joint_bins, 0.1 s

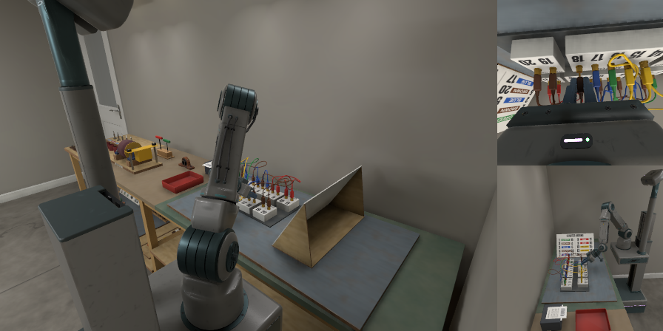R joints -24 37 28 122 -110 52 141, 522 299 91, 77 -3 -64, 3 100 -1, 12. Torso joints 488. Base. Camera -219 -409 629, 67 65 -36, 69 -72 -4

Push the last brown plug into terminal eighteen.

128 129 128 128 127 129 129 0 128 128 128 128
